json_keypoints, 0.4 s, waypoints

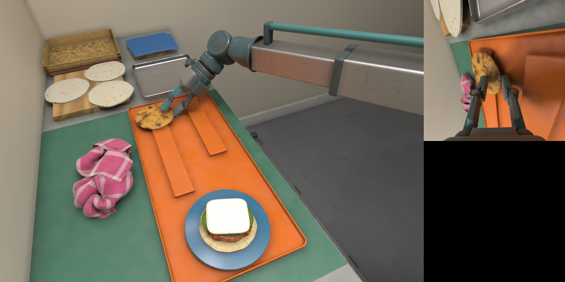R 773 530 32, 5 72 -69, -5 -69 -72, 28. Camera 169 643 498, 66 -26 -71, -38 -92 -2
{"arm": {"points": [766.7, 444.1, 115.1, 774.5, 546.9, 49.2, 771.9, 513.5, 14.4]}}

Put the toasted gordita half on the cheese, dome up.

{"arm": {"points": [767.1, 441.3, 112.3, 775.3, 553.2, 64.0, 773.2, 527.6, 26.1]}}
